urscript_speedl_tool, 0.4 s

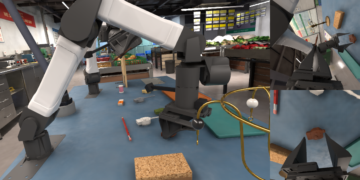R 85 253 452, -3 100 4, 65 -1 76, 64. L -43 24 519, 36 22 -91, 34 87 35, 4. Camera 274, -2 26 97, 100 8 0

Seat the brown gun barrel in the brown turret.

speedl(in_tool([0.000, -0.002, 0.010, 0.00, -0.01, 0.00]), a=5) # right
rq_move(48) # right
speedl(in_tool([0.000, 0.000, 0.000, 0.00, 0.00, 0.00]), a=5) # left
rq_move(254) # left
